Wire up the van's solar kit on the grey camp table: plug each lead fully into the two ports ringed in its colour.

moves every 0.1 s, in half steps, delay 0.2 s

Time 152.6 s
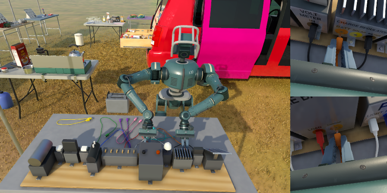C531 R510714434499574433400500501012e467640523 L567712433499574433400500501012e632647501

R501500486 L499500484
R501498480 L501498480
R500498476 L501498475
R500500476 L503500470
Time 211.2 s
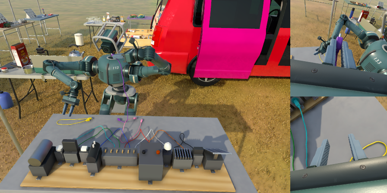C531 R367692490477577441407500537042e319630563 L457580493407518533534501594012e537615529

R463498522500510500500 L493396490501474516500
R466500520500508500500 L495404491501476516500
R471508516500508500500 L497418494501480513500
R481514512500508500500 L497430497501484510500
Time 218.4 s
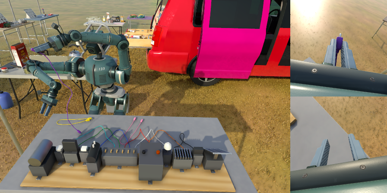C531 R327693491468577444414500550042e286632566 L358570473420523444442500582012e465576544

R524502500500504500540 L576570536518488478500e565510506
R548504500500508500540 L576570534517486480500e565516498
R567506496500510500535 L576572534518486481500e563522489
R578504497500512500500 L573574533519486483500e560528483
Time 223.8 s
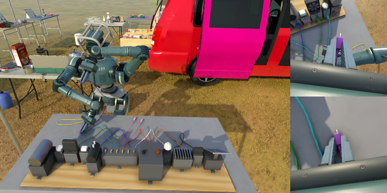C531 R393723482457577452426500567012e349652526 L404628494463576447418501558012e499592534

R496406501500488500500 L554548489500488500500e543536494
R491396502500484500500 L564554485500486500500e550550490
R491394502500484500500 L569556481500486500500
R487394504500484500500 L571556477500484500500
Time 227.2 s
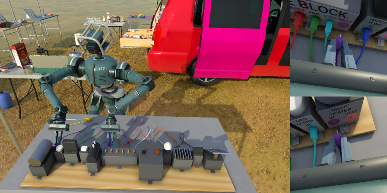C531 R370712439499575434400500501012e323652532 L450710439499574433400500501012e509638513

R501502486 L498502483
R501500489 L501500489
R501500489 L501500489
R501500489 L499500487
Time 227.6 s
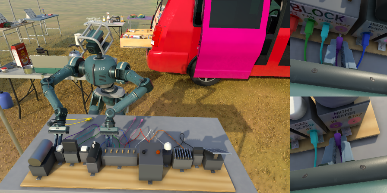C531 R371713436499575434400500501012e326653530 L449712435500574433400500500012e505640510

R499500487 L499500487
R498500486 L501500486
R498498483 L501500483
R500498479 L501498477500500500500
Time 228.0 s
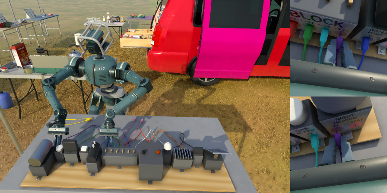C531 R371713434500575434400500501012e328654530 L449712433500574433400500500012e504640510

R500498476 L500498473
R500498473494498500500 L500498470
R500498473 L500498470
R500498470 L500498470
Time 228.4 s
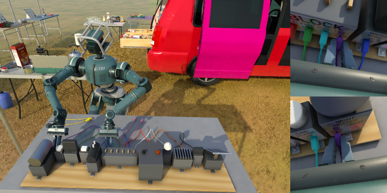C531 R371713433499576435400500501012e331654529 L449712432500576435400500500012e503640509

R501498475 L500498467
R501498472 L500498465
hold
hold
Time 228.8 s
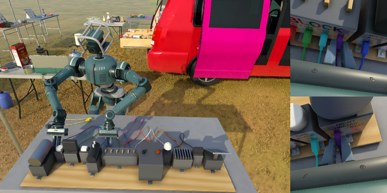C531 R371713432499576435400499501012e332655529 L449712431500576435400501500012e502640509

R502498469
R500498470 L500498467
R501500486 L501500483
R501500504 L500500500
R501500507 L500500503
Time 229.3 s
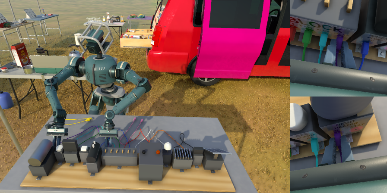C531 R371713432499576435400499501012e332655529 L449712431500576435400501500012e502640508

hold
L501500501
hold
R500500500 B500500500
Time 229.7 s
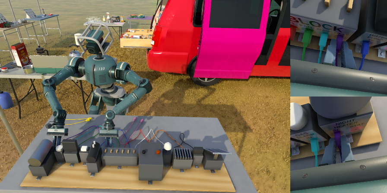C531 R371713432500574433400500500012e329654529 L449712431500575433400500500012e504640509

hold
hold
hold
R500500500500500500510 L501500501500500500510
R500500500500500500508 L501500501500500500508
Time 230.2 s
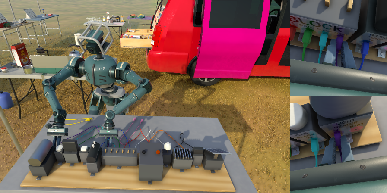C531 R371713432500574433400500500012e329654529 L449712431500574433400500500012e504640509

hold
hold
R500498503 L499498501
R501488510 L499482517
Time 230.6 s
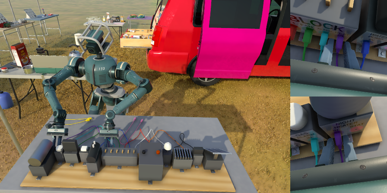C531 R371713432500574433400500500020e329655529 L449712431500574433400500500022e504641509

R502476520 L501462534
R508470530 L502460538500512500500
R512472535500496500500 L504472537500526500500
R515476535500488500500 L505484533500532500500
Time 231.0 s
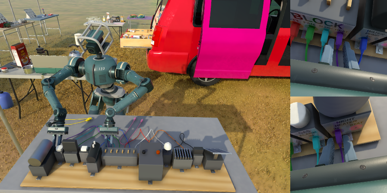C531 R371711434500574433400500500020e327653530 L449708435500574433400500500020e507639511

R515480532500482500500 L504488529500534500500
R509490522501486499500 L503492519500524500500
R504496507 L501496507500510500500
hold
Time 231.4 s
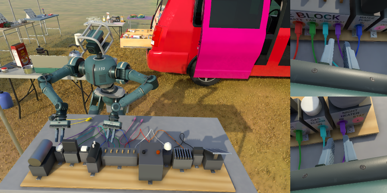C531 R374705442505574433400500493020e320649532 L450703442485574435403501523020e516638519

hold
R508496515500490500522 L502498511500516500522
R514490530500480500500 L506494524500532500500e534510534
R515488535500478500500 L507490529500536500500e539518540
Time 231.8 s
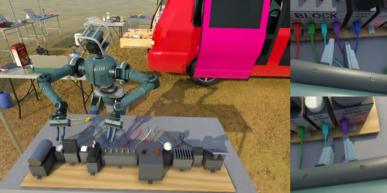C531 R374705443507574434400501490020e319649533 L450703443482574435404501527020e518638520

R518490535501476501500 L504492529500538500500e529510535
R518494535501476501500e478490514 L504496529501538499500e527504533
R515494535500478500500e477486513 L504494529500538500500e521504529
R518492535500478500500e480490513 L506494530500538500500e518504526
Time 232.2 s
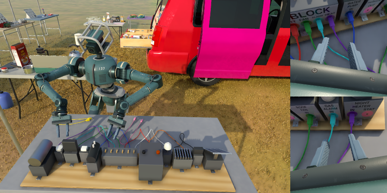C531 R378703450517575436403500474042e314647536 L451701449466575442414501551042e525640528

R518496535501476499500e481498512 L504496529500538500500e509506516
R518494532501476499500 L506496527501538499500e513506520
R517496533500476500500 L506496527500538500500
R518496535500476500500 L504498529500538500500
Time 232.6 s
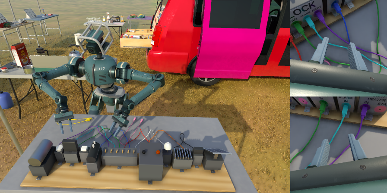C531 R382701458528575440410500457042e309645539 L452700456452575455432501573042e529641534

R520494534500478500500 L503498530500538500500
R520496534503478500500e493490507 L503498530501538499500
R520498534503476500500e494488505 L503498527501538499500
R518498535500476500500 L503498527499540499500
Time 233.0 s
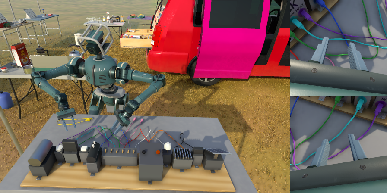C531 R386700465538575446418500442042e306645541 L453700462441575470456500590042e531643537

R518498535500476500500 L501500528499540499500
R520498534500476500500 L501500528500538500500
R520498534500476500500 L502500526500536500500
R520498534501478499500 L503500527500538500500
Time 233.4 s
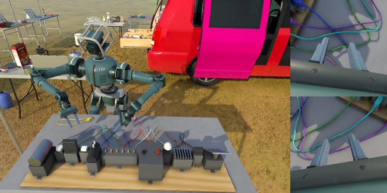C531 R390700473547575454430500429042e304644543 L454699468435576489484501599042e530644536

R520498534501478499500 L501498528500538500500
R520500534501476501500 L500500527501538499500
R520500534501476501500 L500500527501538499500
R520498534500476500500 L500500527500538500500
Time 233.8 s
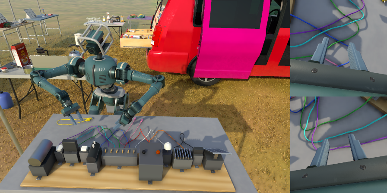C531 R393699479554575462442500419042e302645544 L454699474435575505509501600042e529644533

R520498534500476500500 L501500528500536500500
R520500534500478500500 L499500528500536500500e485490481
R520500534501478499500 L499500528500538500500
R520498534500476500500 L499500528500538500500
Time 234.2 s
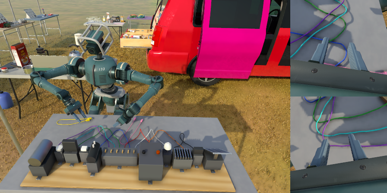C531 R398699488560576473459500409042e302646544 L454699481440576526540501592042e526644529

R521500535500476500500 L499502528501538499500
R522500534500476500500 L499500528499538499500
R521500532500476500500 L499500528500536500500
R521498532500478500500 L498502531500536500500
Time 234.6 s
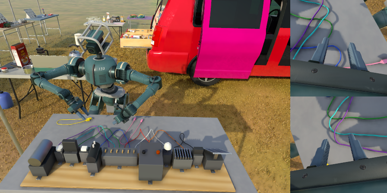C531 R402699495564575484476500403042e303648543 L454699487450576542565500576042e523642525

R520500534501478501500 L500502530500538500500
R520500534500476500500 L497500530500538500500
R520500534500476500500 L497500530500536500500
R520500534501476499500 L497502530500538500500e484492485
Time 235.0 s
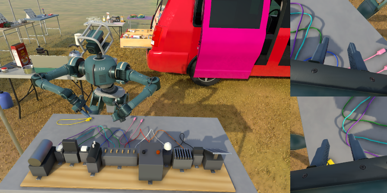C531 R407699503565576496493500400042e305650541 L454699493464576554584501554042e519642521

R521500532500478500500 L497502530500538500500e478486482
R521500532500478500500e518500487 L497502530500538500500e478484482
R521500532500476500500 L498500531500538500500
R521500532500476500500 L498500531499536499500
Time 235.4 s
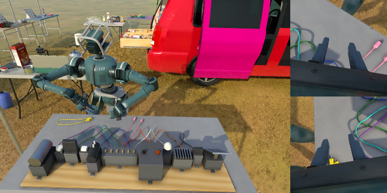C531 R411699509565576506509500400042e308652540 L453699499479576561595501532042e515641518

R521502535501478501500 L497502532500536500500
R520502534501478501500 L497504532500538500500
R521502532500476500500 L497504532500538500500
R521502532500476500500 L497504532500536500500
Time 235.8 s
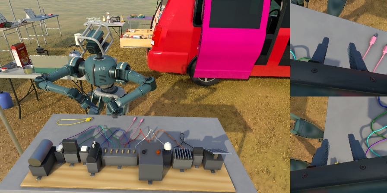C531 R416699517562576519529500404042e312653537 L453700507500577564600500500042e512639515

R521504532500478500500 L497504532500536500500
R521506532500478500500 L497506532500538500500e475490485
R520508534500476500500 L498508531500538500500e475492485
R520512531500476500500 L499512528500536500500
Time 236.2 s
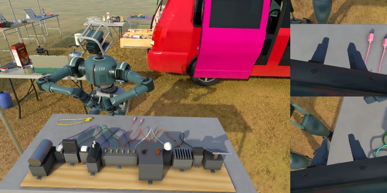C531 R421699525558576529545500411042e317654534 L452701514518577561596500472042e508639512

R517516525500480500500 L497518524500534500500
R509512513500488500500 L498512513500522500500
hold
L500500500
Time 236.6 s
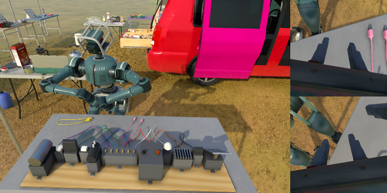C531 R425702531552576539560500420042e324657531 L452704520535577554584499446042e502639508

R500500500
hold
B502504504
B504510511
B507518519
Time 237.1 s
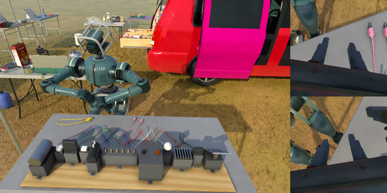C531 R425703532551576540561500421042e324657531 L451704521537577552582499443042e501639508

B509524525
B511529530
B512532533
B512533535
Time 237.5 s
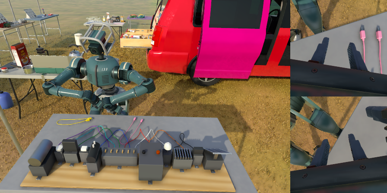C531 R435703529549576542565500424042e334657522 L462704519534577554585499448042e512639508

B512532535
B511530532
B510527528
B508521523
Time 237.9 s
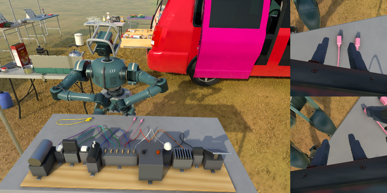C531 R455703523544576547573500432042e356657506 L483704516528577558590499457042e534639511

B506515517
R499500501 B503508509
hold
L497498500500500500500
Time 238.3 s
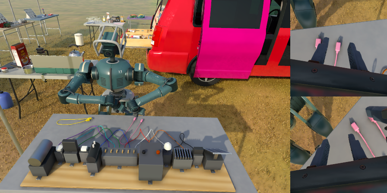C531 R470703521540576550578500437042e372657497 L498704516524577560593499464042e549639514

hold
hold
hold
L501522501500498500485
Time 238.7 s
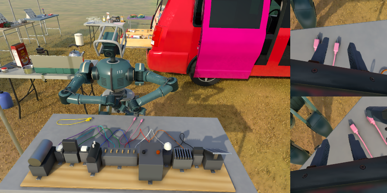C531 R470703521540576550578500437042e372657496 L498704516523577560593500464042e550639514

L504542502500496500500
L506552503501496501500
L504552502500496500500
L503546500500496500500
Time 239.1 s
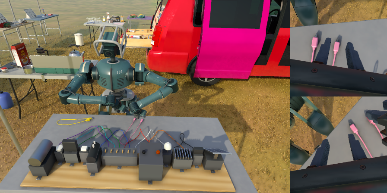C531 R470703521540576550578500437042e372657496 L499710516522577560594500466029e550642514

L500538500
L500530500
L500520500
L500510500
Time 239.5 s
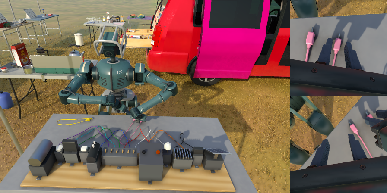C531 R470703521540576550578500437042e372657496 L499720516521577561595500468027e550647514

hold
hold
L500502500500500500473
hold
hold
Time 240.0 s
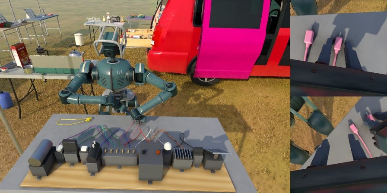C531 R470703521540576550578500437042e372657496 L499721516521577561595500468027e549648513

hold
hold
hold
R508502500500498500500 L499490501500498503500e504490502
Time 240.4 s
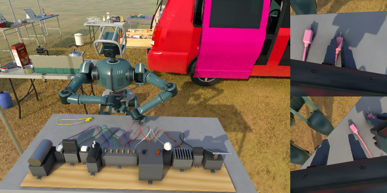C531 R470703521540576550578500437042e372657496 L500721516521576561595499468012e549648513

R523504498500492500500 L499470499500496503500e505478506
R537508499500486500500 L506454489500488500500
R547510498500484500500 L514446477501480499500
R547514498500484500500 L520446463500474500500
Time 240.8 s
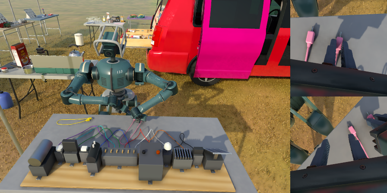C531 R474703520538576552581500441042e376657496 L499717515519577561595500470012e550646514

R544518498500484500500 L524452454500472500500
R536522498500486500500 L527462452501474499500
R527524497500488500500 L527474452501478499500
R517520498499492499500 L520484463499484499500
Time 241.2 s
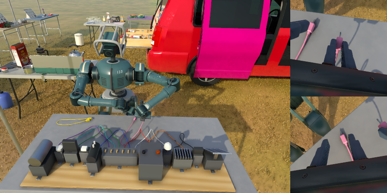C531 R484707520531576556587500451042e390660496 L504706507507577564599500489012e554641519

R507510499499496499500 L509494483
L503500497500498500500
L500502500500500500500
hold
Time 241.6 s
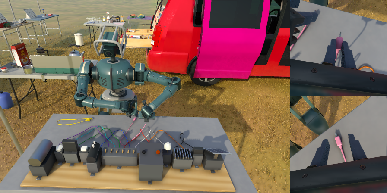C531 R487710520528577558590500456042e396662498 L508703501501577564600500499012e555641520

hold
hold
L499500501
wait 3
R497522508500486500485
R496542514501474501500
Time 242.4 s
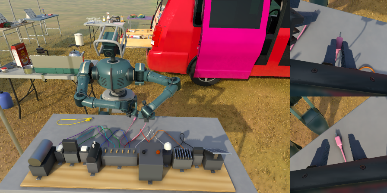C531 R487710520528577558590500456042e396662498 L507703501501577564600500499012e555641520

R498548513503474500500
R498544507501482499500
R500534503500490500500
R501524501
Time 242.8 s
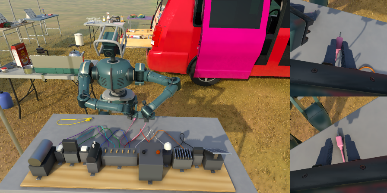C531 R486717522519576562595500469027e401666499 L508703501501577564600500499012e555641520

hold
hold
R499504499
hold
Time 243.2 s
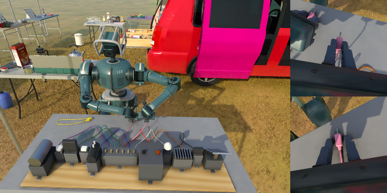C531 R486723522517576563597500474027e403669501 L507703501501577564600500499012e555641520

R499506499
hold
hold
R499506499499500501473
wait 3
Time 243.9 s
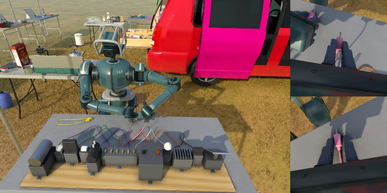C531 R487723522518576562597499474018e403669501 L508703501501577564600500499012e555641520

hold
hold
R491490502 L497486497500492500500
R484466503 L495462494500476500500
R476440497500506500500 L489446491500466500500e514476522
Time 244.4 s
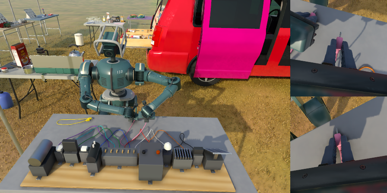C531 R487723522518576562597499474012e403669501 L508703501501577564600500499012e555641520

R465430488500518500500 L482444489500464500500
R453430481500528500500 L474446486503462500500
R447432478500532500500e407460487 L468448486503462500500
R443438476501534499500e403458494 L465452486500462500500
